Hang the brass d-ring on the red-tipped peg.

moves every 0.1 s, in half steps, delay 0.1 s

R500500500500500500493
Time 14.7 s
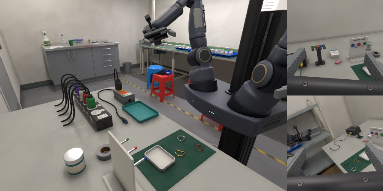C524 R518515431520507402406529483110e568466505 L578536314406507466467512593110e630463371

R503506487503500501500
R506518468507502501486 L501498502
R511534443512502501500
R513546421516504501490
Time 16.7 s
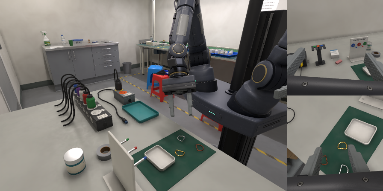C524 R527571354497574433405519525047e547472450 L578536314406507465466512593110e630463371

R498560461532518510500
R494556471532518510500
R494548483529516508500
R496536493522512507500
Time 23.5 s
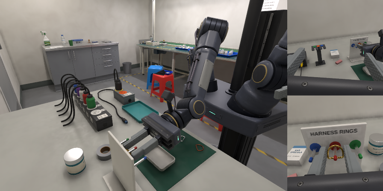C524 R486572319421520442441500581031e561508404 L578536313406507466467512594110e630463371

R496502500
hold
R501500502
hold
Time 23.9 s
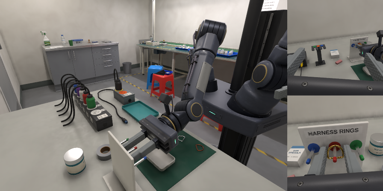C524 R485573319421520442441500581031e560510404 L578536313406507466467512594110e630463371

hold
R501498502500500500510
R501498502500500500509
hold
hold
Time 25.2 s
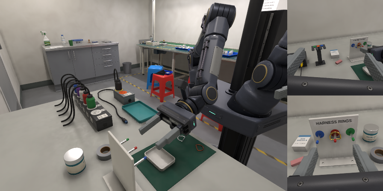C524 R501569330423531444441500581070e568496410 L578536313406507466467512594110e630463371

R547476534509500486500e523454540
R524486519505500493500
hold
hold
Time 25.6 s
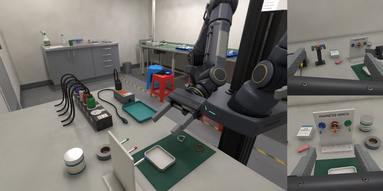C524 R509565336426540446441500581070e573485419 L578536314406507466467512594110e630463371

hold
hold
hold
hold
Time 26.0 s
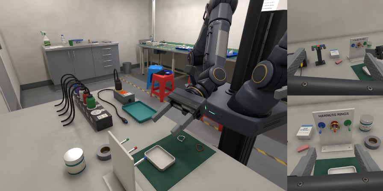C524 R509565336426541446441500581070e573485419 L578536313406507466467512594110e630463371

hold
hold
hold
hold
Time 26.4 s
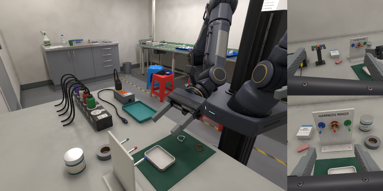C524 R509565336426541446441500581070e573485419 L578536313406507466467512594110e630463371

hold
hold
hold
hold
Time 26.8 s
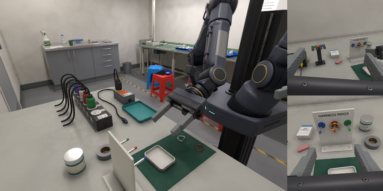C524 R509565336426541446441500581070e573485419 L578536313406507466467512594110e630463371

hold
hold
hold
hold
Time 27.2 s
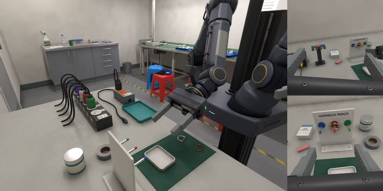C524 R509565336426541446441500581070e573485419 L578536313406507466467512594110e630463371

R501498502
hold
hold
hold
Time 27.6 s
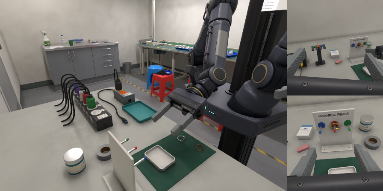C524 R509565336426541446441500581070e573485419 L578536313406507466467512594110e630463371

done
